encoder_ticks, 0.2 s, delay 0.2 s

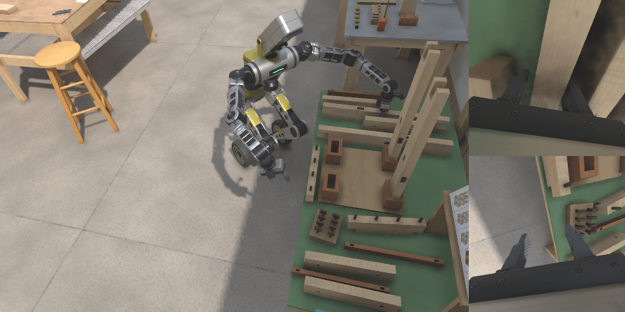R joints 83 36 -56 35 -97 91 -140, 623 -361 239, 21 35 -91, 65 65 40, 59. L joints 55 62 -61 65 77 -81 41, 466 496 58, 0 0 -100, 66 -75 0, 59. Torso joints 94. Base. Camera 1371 -922 1459, -61 28 -74, 51 85 -10
2995,2461,1413,2444,947,3086,458,59,2674,2753,1351,2786,2925,1127,2517,59,94,0,0,2048

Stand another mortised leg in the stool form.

2995,2461,1413,2444,947,3086,458,59,2671,2751,1351,2785,2924,1132,2517,59,94,0,0,2048
